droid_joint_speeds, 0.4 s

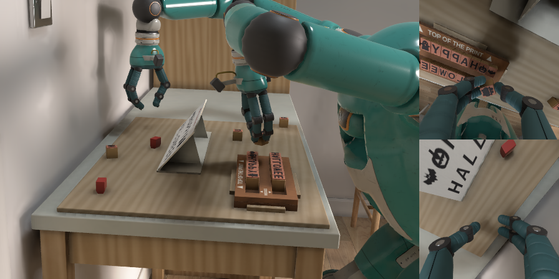R joints 135 71 -98 82 110 -87 11, 596 -261 87, -1 0 -100, 89 45 0, 30, tips 0 -24 145, 12 23 146, -12 23 146. L joints 129 51 -72 116 -64 92 16, 362 35 89, -18 3 -98, 19 -98 -6, 16, tips 0 17 146, 12 -14 146, -12 -19 147. Torso joints 321. Base. Camera 559 1097 382, -9 -96 -28, -100 8 3

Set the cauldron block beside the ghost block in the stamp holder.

[0.00, 0.00, 0.00, 0.00, 0.00, 0.00, 0.00, 0.76, 0.000, 0.000, 0.000, 0.000, 0.000, 0.000, 0.000, 0.000, 0.000, -0.08, 0.71, -0.18, 0.05, 0.14, 0.12, 0.60, 0.99, 0.000, 0.000, 0.000, 0.000, 0.000, 0.000, 0.000, 0.000, 0.000, -0.001, 0.000, 0.000, 0.000]
